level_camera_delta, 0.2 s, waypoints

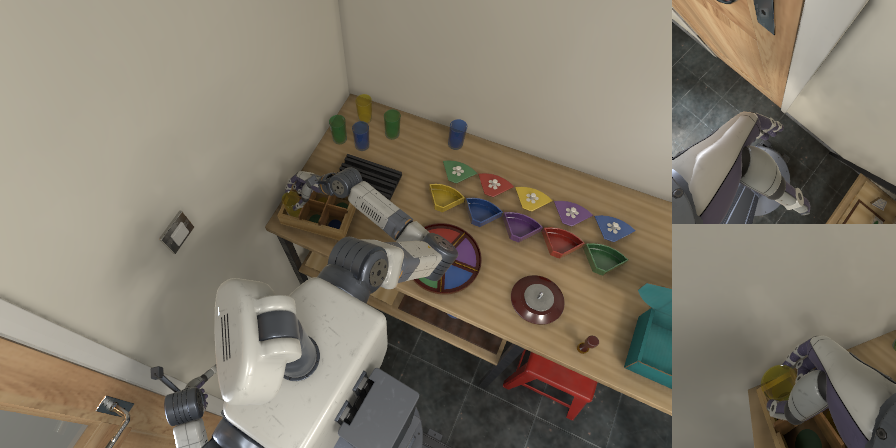R -275 1319 771, -64 71 -30, -42 0 91, 31, tips 15 16 124, 15 79 125, 7 45 63, -10 43 56, -22 42 51. L -484 1334 241, 28 70 66, 66 -64 40, 96, tips 15 12 123, 21 -106 124, 4 -106 125, -13 -107 122, -28 -104 102. Base. Camera 1430, -9 89 45, 99 10 0

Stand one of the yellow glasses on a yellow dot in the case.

R501506500500500500485t501515498i501485498m500500500r500500500l500500500 L500500500 B500500500
